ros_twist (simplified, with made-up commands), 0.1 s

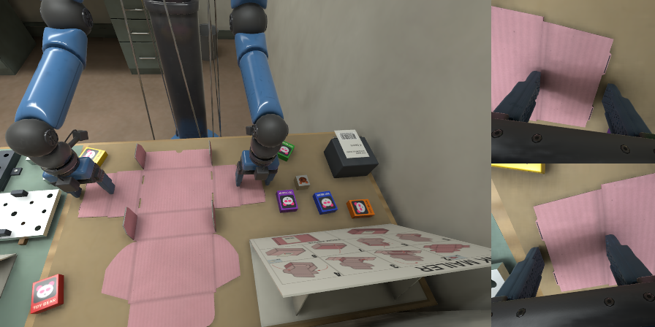R 450 -225 20, 0 7 -100, 0 100 7, 80. L 451 225 19, 0 -7 -100, 0 100 -7, 80. Base. Camera 790 111 623, -55 14 -83, 12 99 8

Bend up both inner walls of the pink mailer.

right_twist: {linear: {x: -0.002, y: 0.026, z: -0.014}, angular: {x: 0.00, y: 0.00, z: 0.00}}
right_gripper: {position: 0.080}
left_twist: {linear: {x: -0.001, y: -0.018, z: -0.005}, angular: {x: 0.00, y: 0.00, z: 0.00}}
left_gripper: {position: 0.080}
cmd_vel: {linear: {x: 0.000, y: 0.000}, angular: {z: 0.00}}
